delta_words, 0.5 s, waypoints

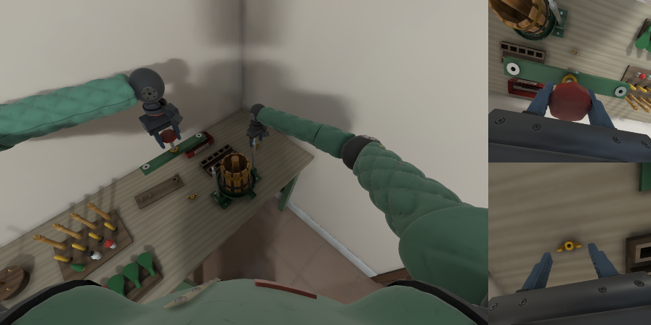R 71 811 770, 0 100 0, -73 0 -69, 62. L -260 495 478, 0 100 0, -72 0 -69, 53. Base. Head 0 52. Camera 862, 0 79 61, 100 0 0

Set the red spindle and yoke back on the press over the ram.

R right 0 L right 203 down 2 away 41 tipaway 0 close 13 B500500500 E500499
